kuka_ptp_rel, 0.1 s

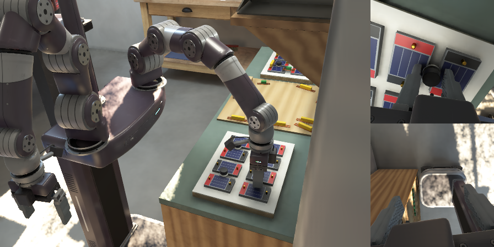R joints 80 -5 28 129 1 29 -1, 102 -423 158, 0 1 -100, -99 -17 0, 94. L joints -24 52 20 59 0 48 32, 531 -19 51, 0 0 -100, 14 -99 0, 34. Torso joints 730. Base. Camera 680 -792 782, -37 75 -56, 91 40 -7

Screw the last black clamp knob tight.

L: PTP_REL {A1 0.02, A2 0.13, A3 -0.08, A4 -0.11, A5 0.06, A6 0.13, A7 9.27}
